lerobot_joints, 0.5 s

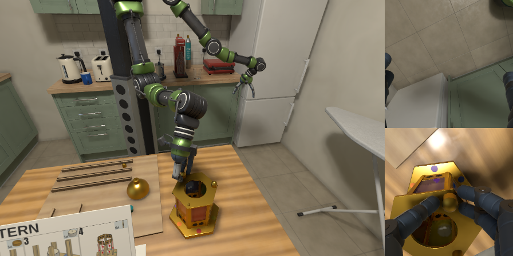R joints 37 12 92 -32 -81 -126, 440 -564 1021, -1 1 -100, 5 100 1, 21, tips 0 -20 145, 12 18 146, -12 18 146. L joints 18 37 41 -13 -116 -19, 568 400 953, 0 0 -100, -100 0 0, 126, tips 0 75 145, 12 -74 147, -12 -74 147. Torso joints 821. Base. Camera 601 -964 1484, -26 80 -54, 95 31 1
{"right_j1.pos": 37.4, "right_j2.pos": 11.9, "right_j3.pos": 91.6, "right_j4.pos": -32.1, "right_j5.pos": -80.7, "right_j6.pos": -125.6, "right_grip.pos": 17, "right_thumb_x.pos": 0.0, "right_thumb_y.pos": -19.6, "right_thumb_z.pos": 145.4, "right_index_x.pos": 11.5, "right_index_y.pos": 18.3, "right_index_z.pos": 146.1, "right_middle_x.pos": -11.5, "right_middle_y.pos": 18.4, "right_middle_z.pos": 146.4, "left_j1.pos": 17.8, "left_j2.pos": 37.2, "left_j3.pos": 40.5, "left_j4.pos": -12.7, "left_j5.pos": -115.7, "left_j6.pos": -19.4, "left_grip.pos": 100, "left_thumb_x.pos": 0.0, "left_thumb_y.pos": 75.2, "left_thumb_z.pos": 145.4, "left_index_x.pos": 11.5, "left_index_y.pos": -74.1, "left_index_z.pos": 146.5, "left_middle_x.pos": -11.5, "left_middle_y.pos": -74.1, "left_middle_z.pos": 146.5, "t1.pos": 820.9, "forward.pos": 0.0, "left.pos": 0.0, "turn_left.pos": 0.0}

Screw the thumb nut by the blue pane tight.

{"right_j1.pos": 40.3, "right_j2.pos": 8.3, "right_j3.pos": 96.0, "right_j4.pos": -18.0, "right_j5.pos": -68.3, "right_j6.pos": -152.3, "right_grip.pos": 9, "right_thumb_x.pos": 0.0, "right_thumb_y.pos": -17.6, "right_thumb_z.pos": 145.5, "right_index_x.pos": 11.5, "right_index_y.pos": 11.5, "right_index_z.pos": 146.1, "right_middle_x.pos": -11.5, "right_middle_y.pos": 13.1, "right_middle_z.pos": 146.5, "left_j1.pos": 17.8, "left_j2.pos": 37.4, "left_j3.pos": 40.1, "left_j4.pos": -12.6, "left_j5.pos": -115.5, "left_j6.pos": -19.3, "left_grip.pos": 100, "left_thumb_x.pos": 0.0, "left_thumb_y.pos": 75.2, "left_thumb_z.pos": 145.4, "left_index_x.pos": 11.5, "left_index_y.pos": -74.1, "left_index_z.pos": 146.5, "left_middle_x.pos": -11.5, "left_middle_y.pos": -74.1, "left_middle_z.pos": 146.5, "t1.pos": 820.9, "forward.pos": -0.1, "left.pos": -0.1, "turn_left.pos": 0.0}
